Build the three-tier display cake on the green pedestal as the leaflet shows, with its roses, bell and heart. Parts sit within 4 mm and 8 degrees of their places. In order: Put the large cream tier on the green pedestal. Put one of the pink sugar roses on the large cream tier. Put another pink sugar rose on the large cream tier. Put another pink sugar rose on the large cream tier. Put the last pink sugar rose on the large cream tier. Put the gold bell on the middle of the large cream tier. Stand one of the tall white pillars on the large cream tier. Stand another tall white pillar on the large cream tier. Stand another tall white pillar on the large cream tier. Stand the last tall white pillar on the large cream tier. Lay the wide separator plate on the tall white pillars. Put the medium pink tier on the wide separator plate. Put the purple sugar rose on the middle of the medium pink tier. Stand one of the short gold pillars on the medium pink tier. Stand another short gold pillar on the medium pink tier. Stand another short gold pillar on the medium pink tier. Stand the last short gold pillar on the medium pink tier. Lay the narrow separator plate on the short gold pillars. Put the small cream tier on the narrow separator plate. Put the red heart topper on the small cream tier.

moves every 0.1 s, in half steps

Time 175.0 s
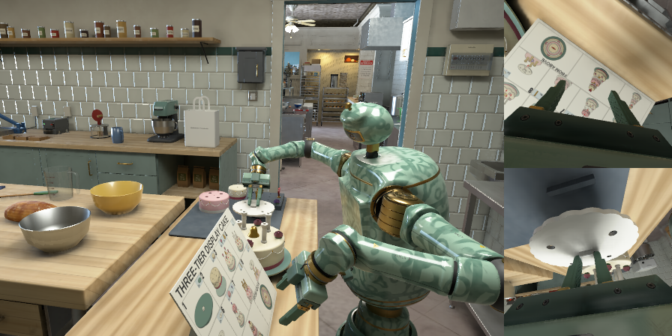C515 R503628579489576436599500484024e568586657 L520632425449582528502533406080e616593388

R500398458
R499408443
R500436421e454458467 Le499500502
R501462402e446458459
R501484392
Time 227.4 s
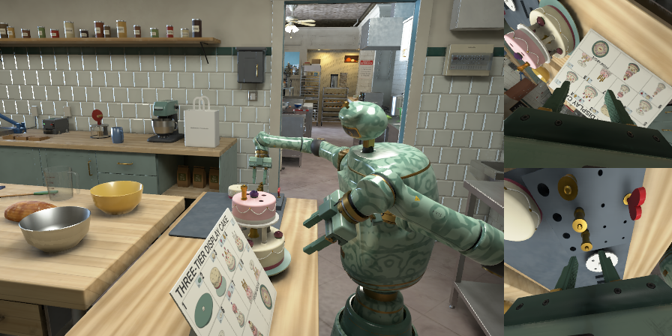C515 R509636666494593463599500483039e585591685 L534598441442570541491545411065e631591415

R501520498
R501522498497498500500
R500526500
R500528500500500500500
R500524500
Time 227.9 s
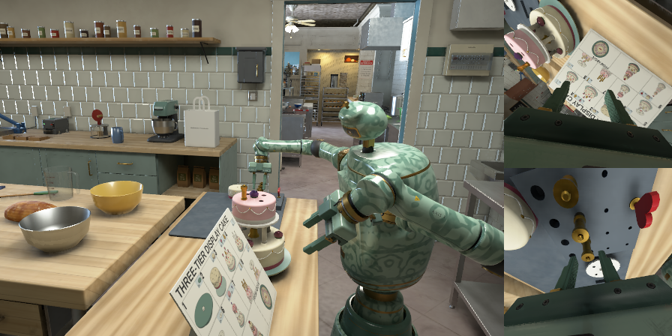C515 R509643666494592462599499484039e585592685 L534598441442570541491544411065e631591415

R501516498
R503510500
R502508501
hold
hold
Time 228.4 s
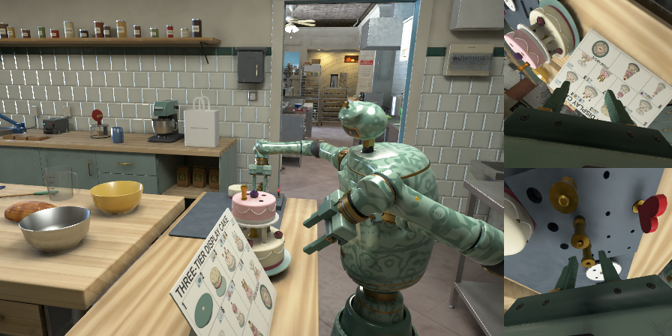C515 R509645666494592462599500484039e586593685 L534598441442570541491544411065e631591415

R500498500500500500461
hold
hold
hold
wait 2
R500490500
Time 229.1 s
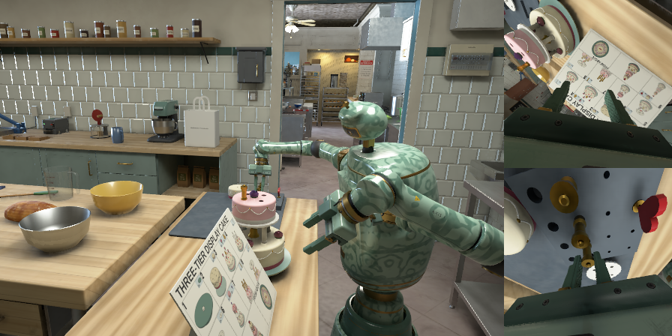C515 R509645666494592462599499484022e586593685 L534598441442570541491544411065e631591415

R500478500
R501466498
R502458497
R502448487
R499438470
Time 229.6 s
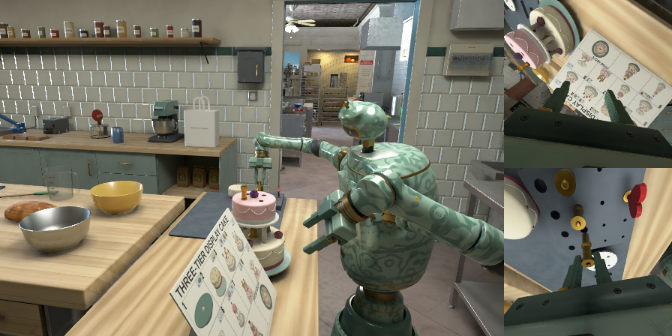C515 R509634664494592462599500484022e586591685 L534598441442570541491544411065e631591415

R501436444
R501440422
R501448410
R499456401
R499462398e468482490
